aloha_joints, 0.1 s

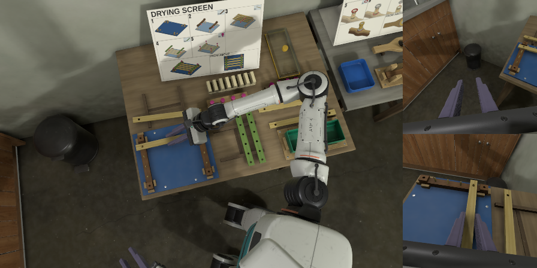R joints 99 85 -119 115 -99 27 1, 500 -323 841, 60 36 -72, 52 -85 1, 22. L joints 103 48 -98 137 -129 71 79, 475 95 975, 69 -25 -68, -34 -94 0, 31. Torso joints 305. Base. Camera 302 -119 1921, 8 -23 -97, -95 -31 -1
[1.792, 0.833, -1.707, 2.388, -2.252, 1.236, 1.375, 0.24, 1.723, 1.482, -2.083, 2.014, -1.733, 0.469, 0.009, 0.18, 0.305, 0.000, 0.000, 0.000]

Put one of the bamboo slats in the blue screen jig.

[1.793, 0.833, -1.707, 2.389, -2.251, 1.236, 1.375, 0.24, 1.719, 1.482, -2.085, 2.019, -1.758, 0.465, 0.037, 0.29, 0.305, 0.000, 0.000, 0.000]
